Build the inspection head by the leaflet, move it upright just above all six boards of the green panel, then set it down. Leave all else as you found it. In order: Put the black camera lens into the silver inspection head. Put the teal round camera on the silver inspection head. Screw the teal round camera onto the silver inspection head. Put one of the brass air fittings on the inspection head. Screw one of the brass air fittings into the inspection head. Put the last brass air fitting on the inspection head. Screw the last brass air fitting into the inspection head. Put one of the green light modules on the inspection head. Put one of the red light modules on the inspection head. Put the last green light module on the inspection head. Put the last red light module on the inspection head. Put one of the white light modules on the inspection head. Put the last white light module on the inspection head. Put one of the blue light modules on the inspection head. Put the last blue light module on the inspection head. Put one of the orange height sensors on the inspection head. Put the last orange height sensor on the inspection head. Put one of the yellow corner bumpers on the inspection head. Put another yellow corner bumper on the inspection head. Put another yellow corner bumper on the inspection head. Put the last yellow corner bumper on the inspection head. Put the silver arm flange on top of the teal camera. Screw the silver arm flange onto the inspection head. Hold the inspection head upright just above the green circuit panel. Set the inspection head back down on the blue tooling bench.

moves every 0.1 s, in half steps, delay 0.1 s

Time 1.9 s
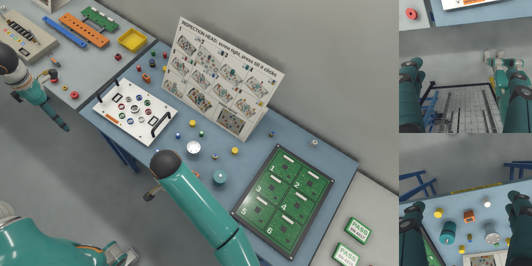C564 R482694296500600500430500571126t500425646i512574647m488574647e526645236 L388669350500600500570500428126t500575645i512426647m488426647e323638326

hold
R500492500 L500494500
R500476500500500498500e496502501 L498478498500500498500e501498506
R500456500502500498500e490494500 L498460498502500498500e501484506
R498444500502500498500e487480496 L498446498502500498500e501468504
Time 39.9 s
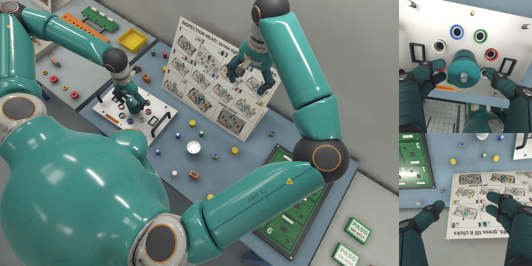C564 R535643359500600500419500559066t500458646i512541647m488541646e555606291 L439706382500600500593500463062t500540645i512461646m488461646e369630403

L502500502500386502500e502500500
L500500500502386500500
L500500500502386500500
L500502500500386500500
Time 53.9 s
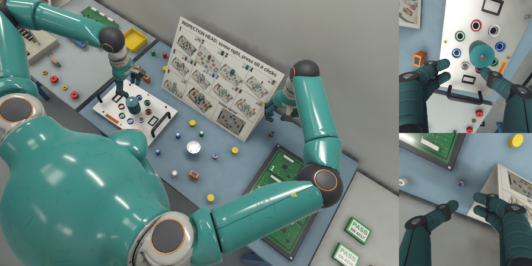C564 R571692358499600500401499512025t500479645i512521646m488521646e564630284 L438694394500600500468500405047t500532645i512468647m488468647e365622400

R512594500500486498500e499540504 L498522593500442500500e506508503
R504566501e497524506 L500528563502472500500t500501500e508508503
R500532500 L501520531502490500500
R500512500
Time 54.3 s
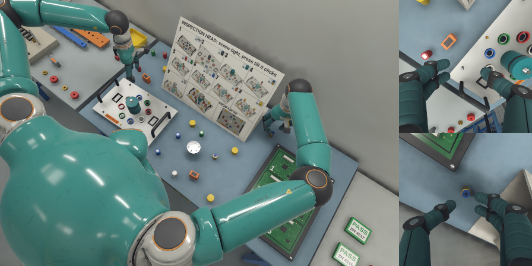C564 R573710358500600500400500503029t500476645i512522646m488522646e564639285 L438698412500600499505499400048t500533645i512468647m488468647e365624401

R498502500500498500500
hold
R500500500500500500500
R500502498
R501504492
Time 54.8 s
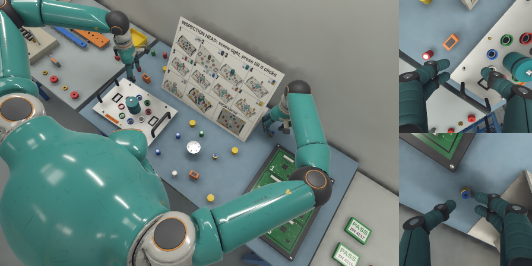C564 R573711359500600500400500502029t500476645i512522646m488522647e563640285 L438698412500600500505500400048t500533645i512468647m488468647e366624401

R502506488
R501510492500502500500
R501516496
R500522498
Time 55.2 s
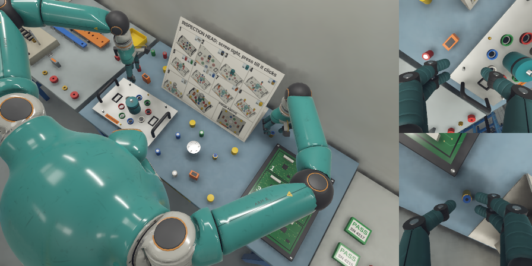C564 R574712357500600500400500503029t500476645i512522646m488522647e564640284 L438698412500600500505500400048t500533645i512468647m488468647e366624401

R500524498t500504500i500496500m500496500
R500520498i500495500m500495500
R500514500t500504500m500495500
R500508500t500504500i500495500m500495500
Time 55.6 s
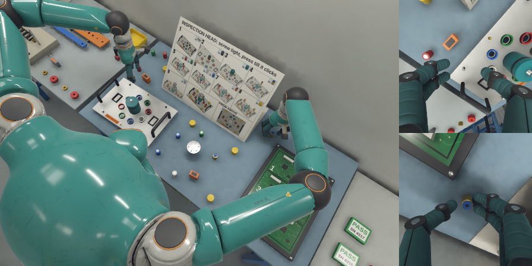C564 R574716356500600500400500503024t500479645i512520646m488520647e564643284 L438698412500600500505500400048t500533645i512468647m488468647e366624401

R500504500t500504500i500495500m500495500
Rt500504500i500495500m500495500
Rt500504500i500495500m500495500
Rt500504500i500495500m500495500
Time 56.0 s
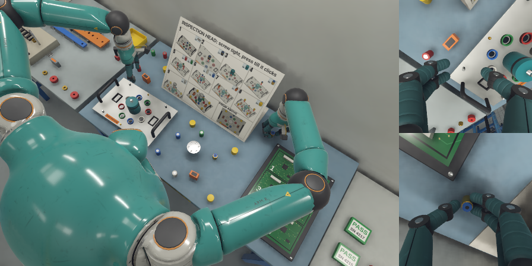C564 R574717356500600500400500503013t500484645i512514647m488514647e564643284 L438698412500600500505500400048t500533645i512468647m488468647e366624401

Rt500499500i500495500m500499500
R498496500500498500500t500508497i500494498m500494498
R494472497500494500500t500517492i500489494m500487494
R485444491500488500500t500518492i500489494
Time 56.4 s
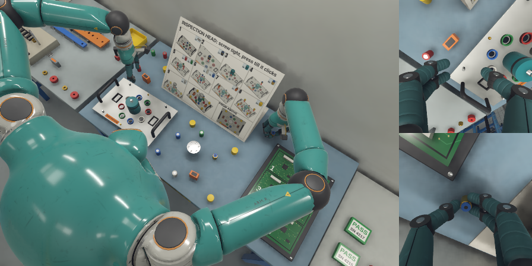C564 R573717356500600500400500503010t500485645i512511647m488512647e564643284 L438698412500600500505500400048t500533645i512468647m488468647e366624401

R457432480500476500500t500515493
R423438473500466500500t500516493i500488495m500487494 L498500500
R400454481500458500500t500517492i500487495m500486494
R383472494498452502500t500519491i500485494m500484493e497478508
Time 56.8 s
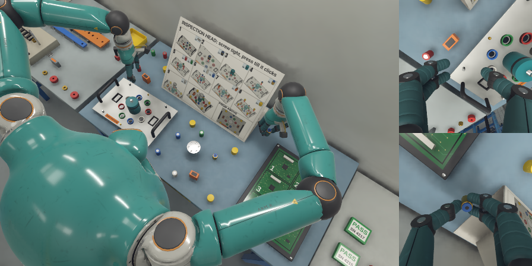C564 R564704353501600501401501486007t500487645i512511646m488511646e566636278 L438698412500600500505500400048t500533645i512468647m488468647e366624401

R375484505498446502500t500521489i500483492m500483492
R374488511500442502500
R372490513500440502500
R374490515500438500500
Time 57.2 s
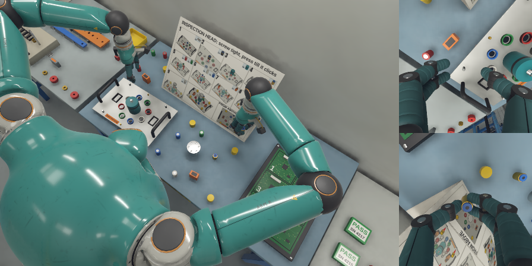C564 R538700352500600500414500448006t500488644i512511646m488511646e564633283 L438699412500600500505500400048t500533645i512468647m488468647e366624401

R373492517500434500500e468498572
R373492517500432500500e461496577
R376494515498434500500e452498577
R376492515498434500500
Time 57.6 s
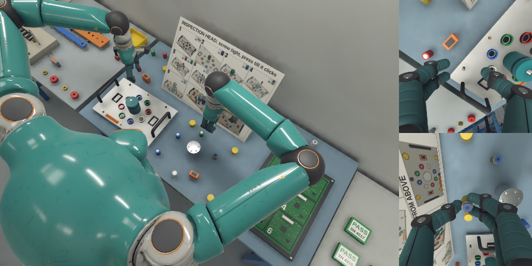C564 R510698356501600501449501414006t500488644i512511646m488511646e557633298 L438699412500600500505500400048t500533645i512468647m488468647e366625401

R374492515500432500500
R376494515500434502500
R374494515500436502500
R376492515500438500500
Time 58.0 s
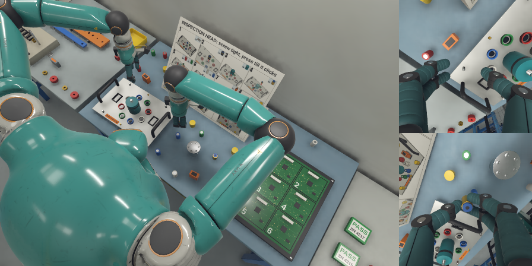C564 R483696359501600500498500400006t500488644i512511646m488511646e543633315 L438699412500600500505500400048t500533645i512468647m488468647e366624401

R376494515500440500500
R376498515500444500500e399494556
R376506515502448500500e394496549
R378514516502452500500
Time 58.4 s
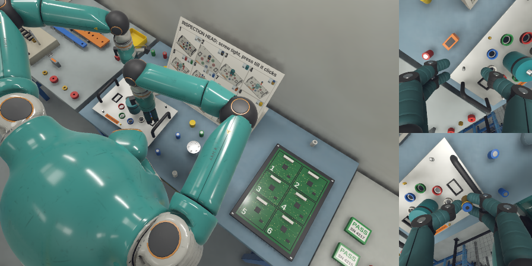C564 R455695362501600500542500409006t500488644i512511646m488511646e522633329 L438698412500600500505500400048t500533645i512468647m488468647e366624401

R384532515500458500500
R398548513500466500500
R434556507502476502500
R469552503502488502500
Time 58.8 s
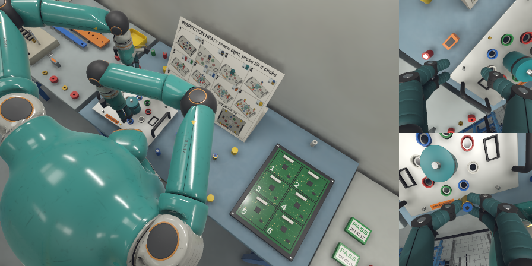C564 R430702365501600500569499428006t500488644i512511646m488511646e498637336 L438698412500600500505500400048t500533645i512468647m488468647e366624401

R491532503
hold
hold
R500500500
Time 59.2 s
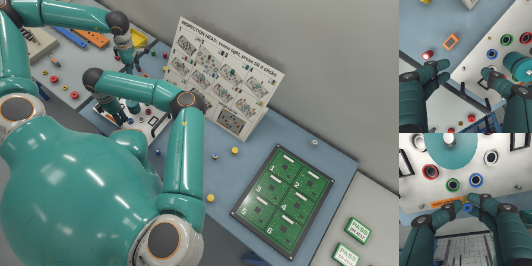C564 R426709365500600500573500431006t500488644i512511646m488511646e494641336 L438698412500600500505500400048t500533645i512468647m488468647e366624401

hold
R499502496496500497500
R497504493493500495500
R497508495493500495500
R498510498
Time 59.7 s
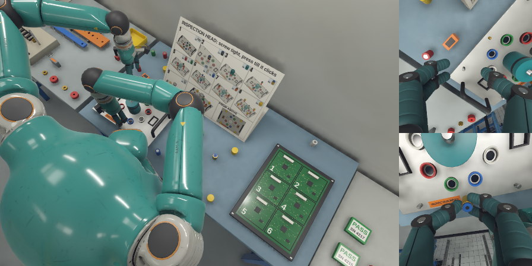C564 R426709364502600498573497431006t500488644i512511646m488511646e492641336 L438698412500600500505500400048t500533645i512468647m488468647e366624401

R500512498498500500500
R502512500
R500510500
R498508500
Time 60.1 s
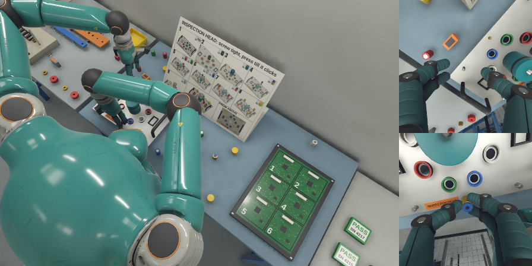C564 R426712364503600496573495431006t500488644i512511646m488511646e491643336 L438698412500600500505500400048t500533645i512468647m488468647e366624401

R500508500
R500506500500508500500
R502506500500546500500e500500500
R502508502500588500500
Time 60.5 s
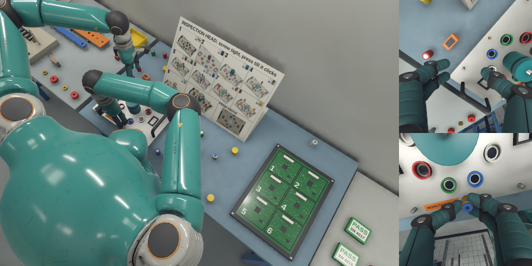C564 R425713364503600496571495430006t500488644i512511646m488510646e491643336 L438698412500600500505500400048t500533645i512468647m488468647e366624401

R504508501498610500500
R504508501498614500500t500519491i500482492m500482492
R504508501500614498500e514506500
R504508499502614498500e516502499
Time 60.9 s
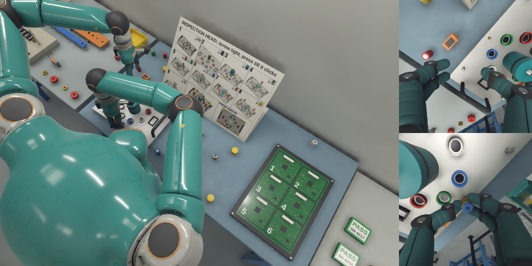C564 R426713364499600493505493400005t500488644i512511646m488510646e493645336 L438699412500600500505500400048t500533645i512468647m488468647e366624401

R504508499502612498500e514504498
R502508498502614498500e512506498
R502508498502614498500e508506499
R502508498501614496500e504506499
